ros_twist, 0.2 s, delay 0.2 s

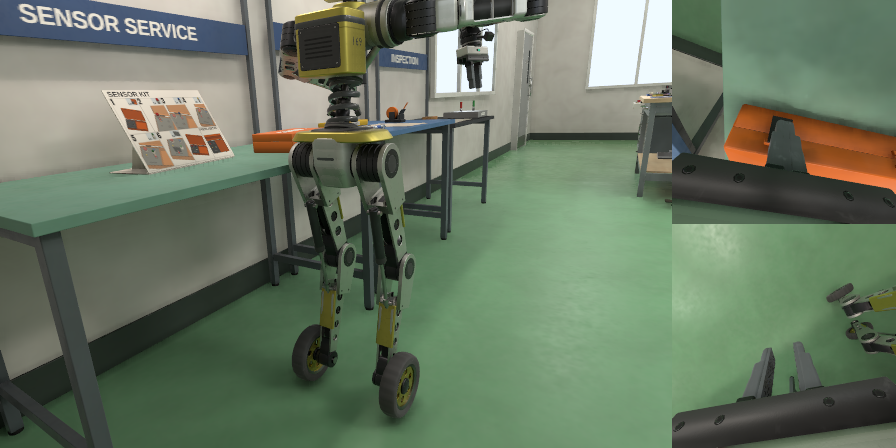R 416 -253 1044, -5 -16 -99, -94 33 0, 25. L 493 427 884, -8 48 -88, -98 -18 0, 0. Base. Camera -1092 -727 1011, 78 56 -28, 57 -82 -5

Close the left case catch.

right_twist: {linear: {x: 0.000, y: 0.000, z: 0.000}, angular: {x: 0.00, y: 0.00, z: 0.00}}
right_gripper: {position: 0.025}
left_twist: {linear: {x: -0.211, y: -0.034, z: 0.078}, angular: {x: -0.23, y: -0.12, z: -0.05}}
left_gripper: {position: 0.000}
cmd_vel: {linear: {x: 0.000, y: 0.000}, angular: {z: 0.00}}
